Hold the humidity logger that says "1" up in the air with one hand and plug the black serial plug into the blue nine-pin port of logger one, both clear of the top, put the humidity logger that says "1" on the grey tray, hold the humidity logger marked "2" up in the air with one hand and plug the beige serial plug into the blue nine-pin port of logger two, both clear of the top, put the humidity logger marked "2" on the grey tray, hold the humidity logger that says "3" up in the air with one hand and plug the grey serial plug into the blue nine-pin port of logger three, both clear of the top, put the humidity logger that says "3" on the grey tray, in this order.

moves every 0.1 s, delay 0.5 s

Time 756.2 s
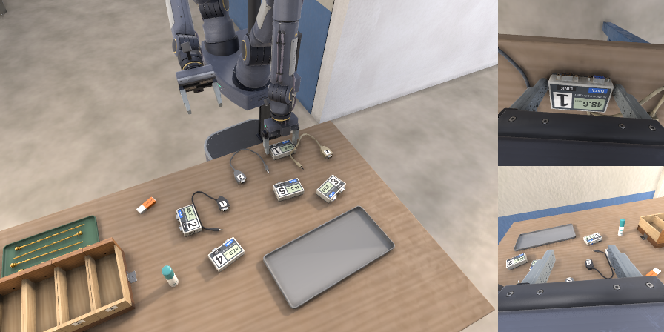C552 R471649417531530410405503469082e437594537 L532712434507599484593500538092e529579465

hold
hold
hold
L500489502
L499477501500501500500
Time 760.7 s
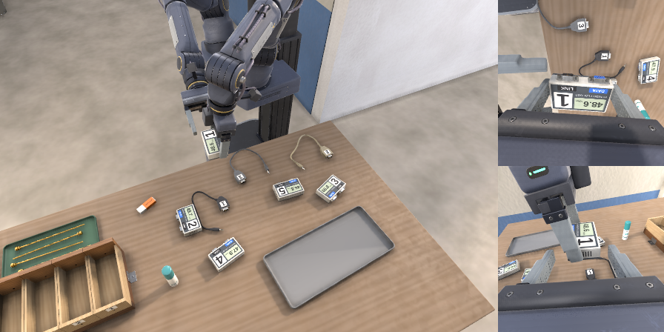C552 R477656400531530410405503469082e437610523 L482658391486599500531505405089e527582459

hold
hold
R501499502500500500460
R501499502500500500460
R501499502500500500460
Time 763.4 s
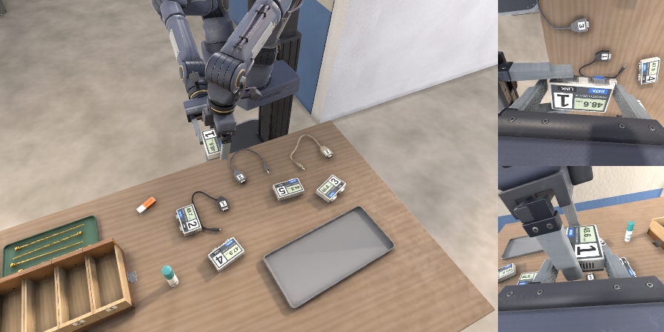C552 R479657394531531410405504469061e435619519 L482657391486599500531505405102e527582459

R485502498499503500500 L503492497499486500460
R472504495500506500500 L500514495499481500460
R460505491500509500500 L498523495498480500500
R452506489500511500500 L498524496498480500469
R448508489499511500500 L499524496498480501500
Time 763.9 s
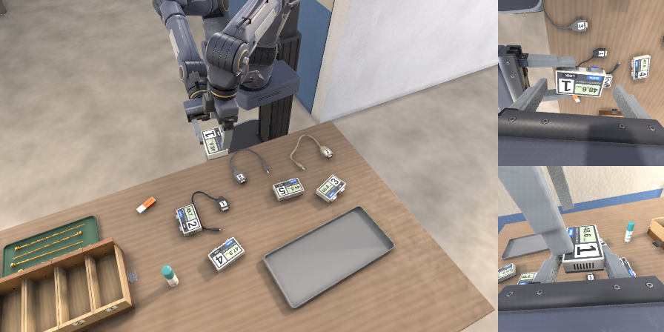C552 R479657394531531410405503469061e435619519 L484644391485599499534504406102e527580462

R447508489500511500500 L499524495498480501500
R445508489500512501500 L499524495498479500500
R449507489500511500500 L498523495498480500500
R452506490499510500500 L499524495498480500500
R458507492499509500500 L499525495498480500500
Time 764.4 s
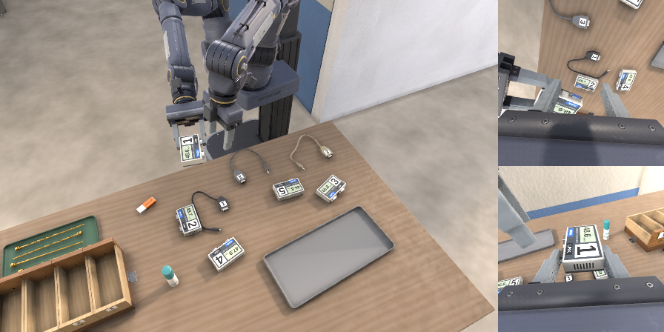C552 R458661389517531406401504484061e435621518 L483654388487599491566502425062e526580462

R470504495499507501500 L499524496498480500500
R484501498 L500523496498480500500
R493499500500502500500 L499523496498479500500e496508487
L499524496498480500500e496509486
L499524495498480500500
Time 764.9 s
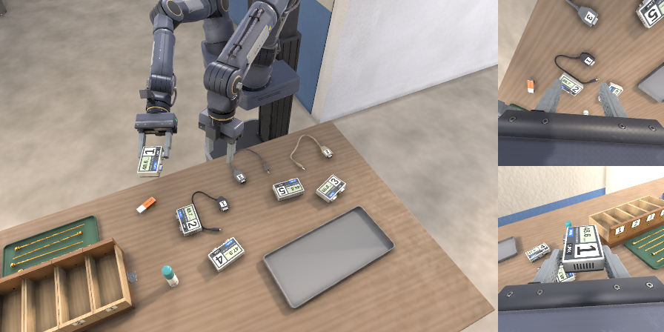C552 R432666383499531405400504502061e430632516 L482667384491598484588500453057e524582458

L499524496498480500500
L499524496498479500500
L500523496497480500500
L500524496497479500500
L499523496498480500500
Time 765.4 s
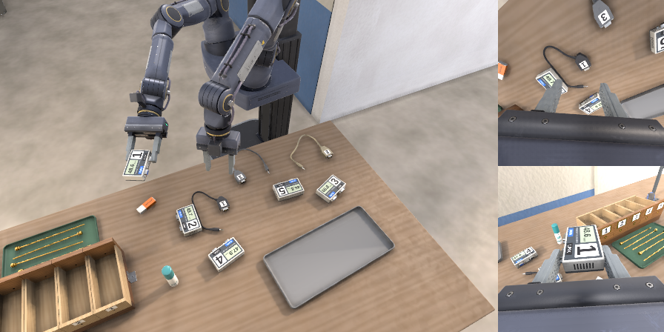C552 R427667382495531405400503506061e431634515 L482680381498598479599499488057e522586452

L499522496498481500500
L500519497498484500500
L500514499499488500500
L500507500499493500500
L500502500499497500500
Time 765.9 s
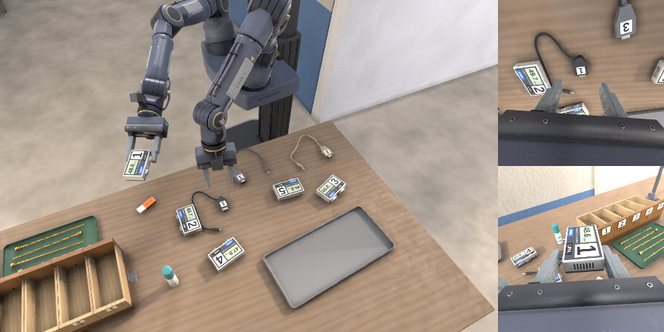C552 R427667382495531405400503506061e431634515 L481693379507597477597499524057e515591445

hold
hold
hold
hold
hold
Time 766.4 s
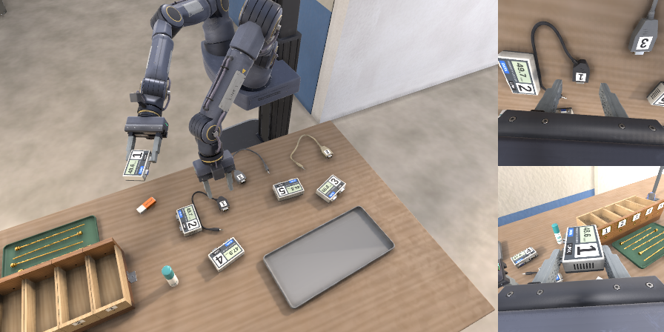C552 R427667382495531405400503506061e431634515 L481699377511597476591500542057e510594442

R501498503
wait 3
L502509500
L503518499500501501500
L503525498
L502523498e498515487
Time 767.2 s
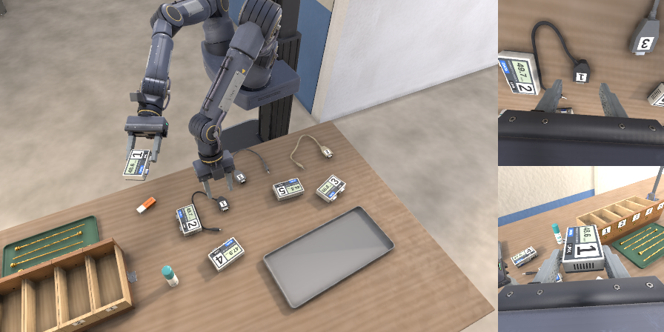C552 R427666382495531405400503506061e431634515 L481699377511597476591500542057e510594441

R501498502 L502521499
L502516499
L501509500
hold
hold
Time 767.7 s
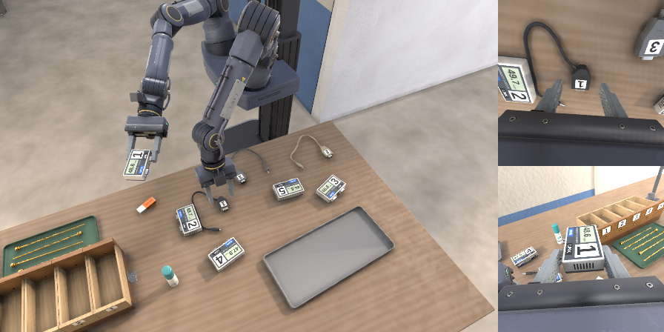C552 R427666382495531405400503506061e431634515 L481708376510597476591500541057e509599437

L500498501500500500460
L500499501500500500460
L500499501500500500460
L500499502500500500460
L500499502500500500464
hold
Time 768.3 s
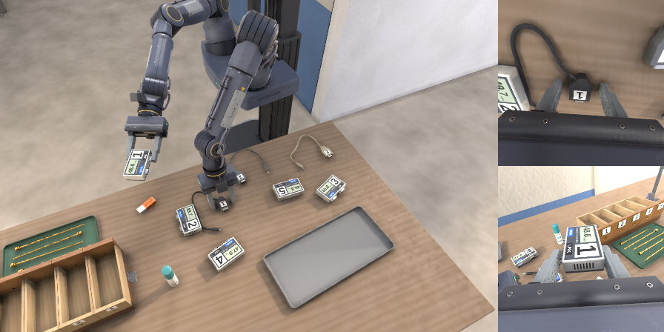C552 R427666382495531405400503506061e431634515 L482713375510597476591501541057e509601435

hold
hold
L500488502
L500475504
L499460505
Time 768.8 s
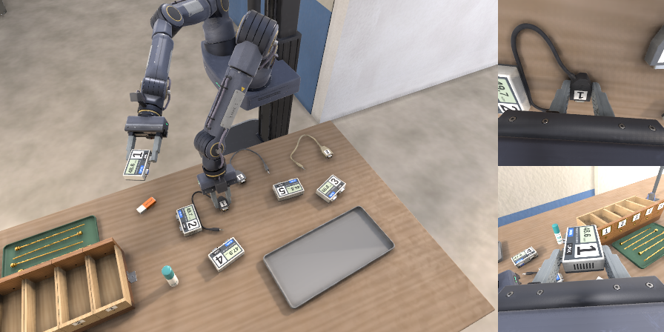C552 R427666382495531405400503506061e431634515 L482713375510597476591500541032e509601435

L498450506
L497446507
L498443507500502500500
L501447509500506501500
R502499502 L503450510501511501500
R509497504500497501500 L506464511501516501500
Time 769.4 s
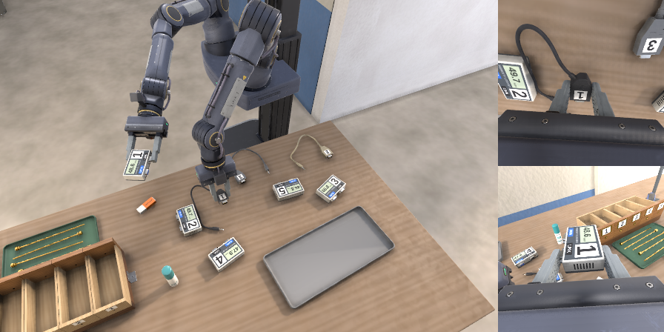C552 R427666382495531405400503506061e431634515 L481699377510597476591500541032e511594441

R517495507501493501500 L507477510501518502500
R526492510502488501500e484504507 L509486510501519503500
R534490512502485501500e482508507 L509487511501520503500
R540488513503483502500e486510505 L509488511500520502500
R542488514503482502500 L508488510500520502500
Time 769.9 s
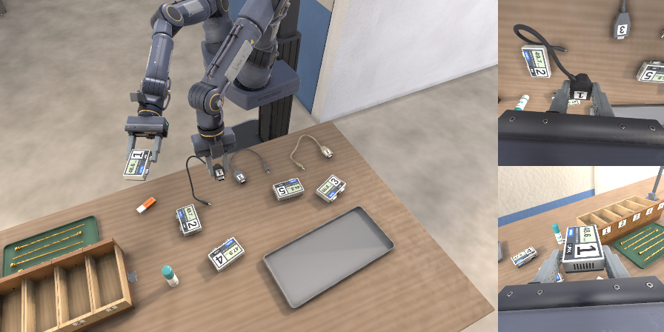C552 R428666382496531405400503506061e431634515 L482675381506597476595501530032e517585452

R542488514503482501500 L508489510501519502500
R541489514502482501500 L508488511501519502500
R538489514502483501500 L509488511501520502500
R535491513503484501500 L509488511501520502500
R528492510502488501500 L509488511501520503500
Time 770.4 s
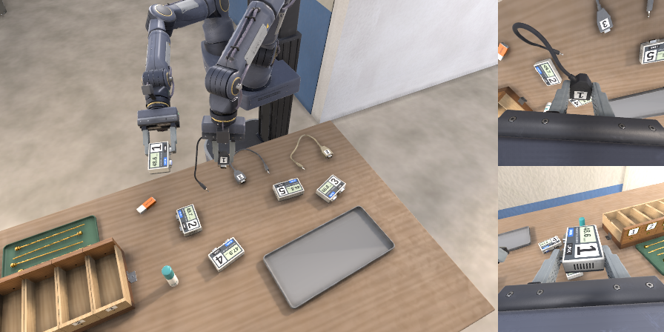C552 R446662387520536409402501479061e423636518 L486668386493597477600505492032e524579463

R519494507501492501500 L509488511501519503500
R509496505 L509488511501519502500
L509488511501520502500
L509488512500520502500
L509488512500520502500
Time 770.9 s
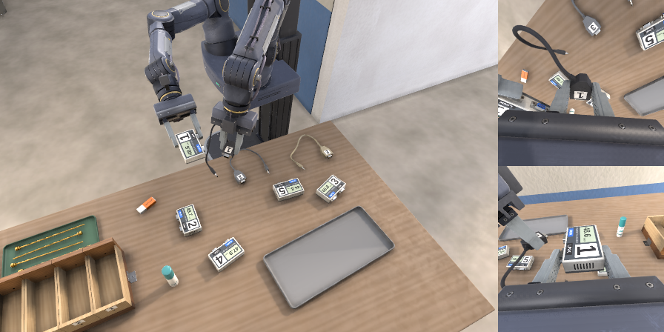C552 R464657393543541420412501453061e424640517 L490662391482597484591510459032e526576469

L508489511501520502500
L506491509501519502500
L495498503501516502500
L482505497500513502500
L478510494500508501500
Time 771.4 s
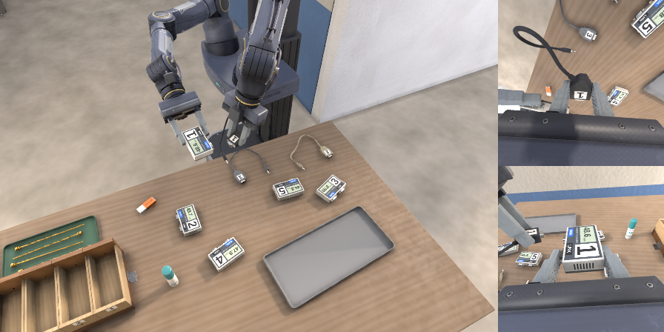C552 R466656394546541421413500450061e425640517 L495657396474596492571514430032e526575473

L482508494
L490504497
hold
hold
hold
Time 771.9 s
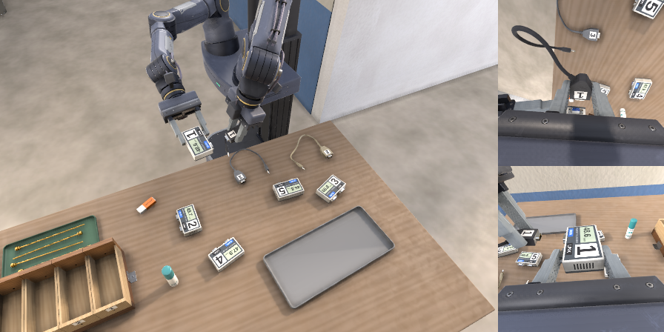C552 R466657393545542421413500450061e425640517 L490657396470595501550516415032e526577468

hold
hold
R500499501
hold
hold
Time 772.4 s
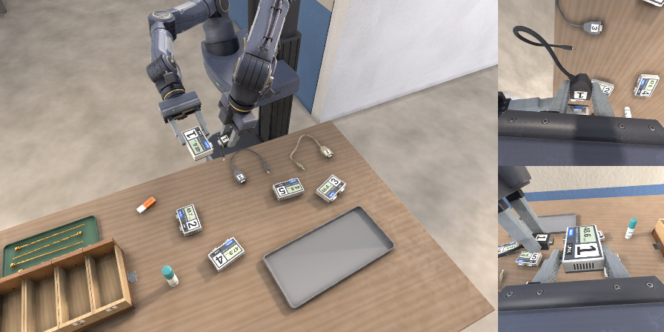C552 R466657394545541421413500450061e425640517 L488658395470595501550516415032e526578466

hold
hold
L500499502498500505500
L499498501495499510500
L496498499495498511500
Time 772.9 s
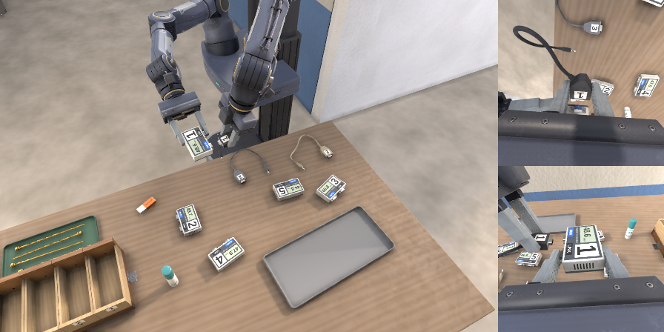C552 R466657393545541421413500450061e425640517 L488658395470595501550516415032e526578466

L492498496496499508500
L490498495498500505500
L491498497499500502500
L494498499
L497499500
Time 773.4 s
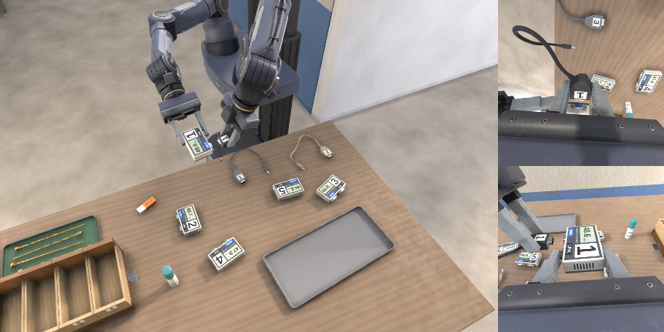C552 R466657393545541421413500450061e425640517 L487658395460592496549517415032e527577469

R501499502500499500500 L498499499
R502499502 L497499499
R504499503500498499500 L496499499499500501500
R505499504 L495498499
R506499505
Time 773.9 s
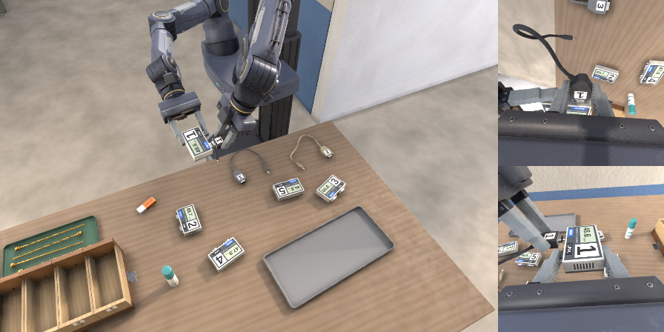C552 R466657393545541421413500450061e425640517 L483658393457590494548518414032e527577468

hold
hold
R507499504
hold
hold
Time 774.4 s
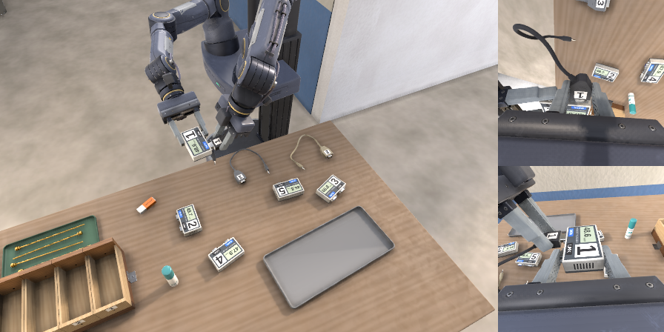C552 R466657393545541421413501450061e425640517 L482658392457590494548518414032e527578467

hold
hold
R508499505500496500500 L496498499
L495498498
R510499506501495499500 L493498497498499502500
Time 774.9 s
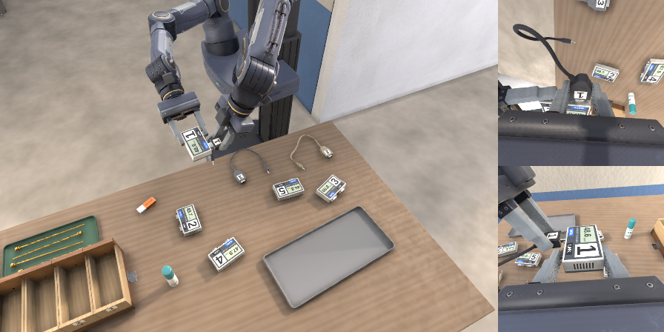C552 R466657393545541421413500451061e425640517 L482658392457590494548518414032e527578467

R512499508 L491498497e504503495
R513499508501494499500 Le504503495
hold
R510499505500496499500 L498498500499500501500
R507499504500498499500 L500498502
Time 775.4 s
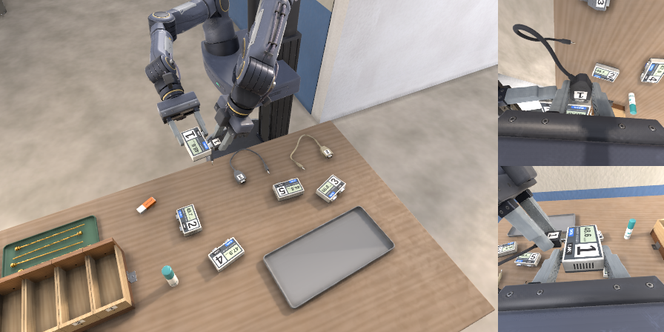C552 R465657393545541421413500450061e425640517 L481658391457590494548518414032e527578466

R503499502500499500500 L502498503500500500500
R501499501500500500500 L503499504
R499499500500501500500
hold
R499499500
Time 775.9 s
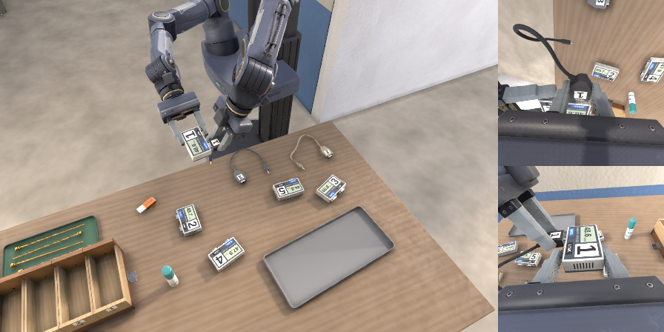C552 R466657393546541421413500450061e425640517 L481658391457590494549517414032e528578466

R500499501 L500498502
hold
R500499501500500500500
hold
hold
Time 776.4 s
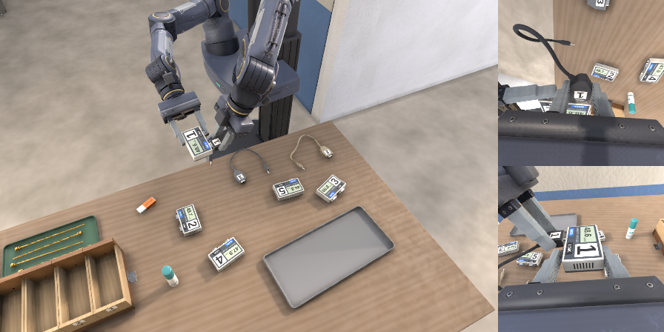C552 R466657393546541422414501449061e425640517 L482658391457590493549517415032e528578466

L500499502500500500510
L500499502500500500509
hold
hold
L502497502
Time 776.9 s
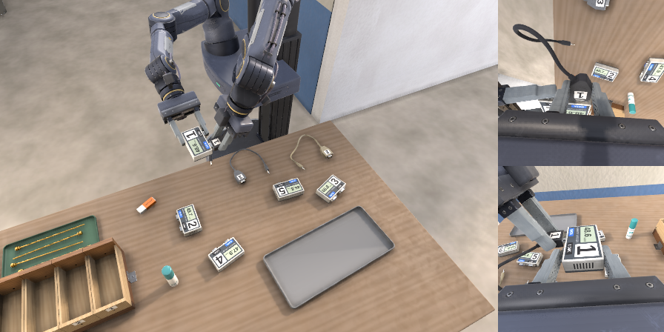C552 R466657393546541422414501449061e425640517 L482658391457590494549517414032e528578466

L504488501
L506479501500500501540
L501474499499500502540
L494475497498500502540
L487479495497500503540
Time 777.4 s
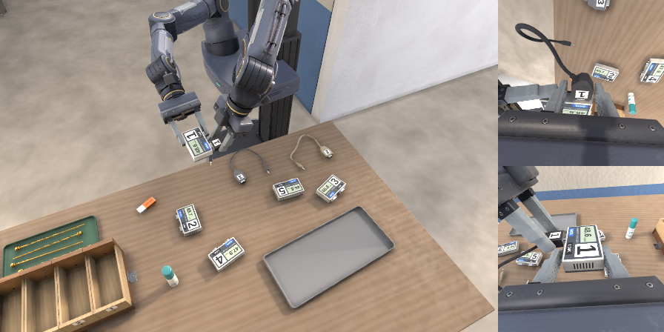C552 R466657393546542422414501450061e425640516 L481658392457590494549517415041e528578466

L484485496497499505540
L482492497497499506532
L482496499496499506500
L482498500496499506500
L483500500496499506500
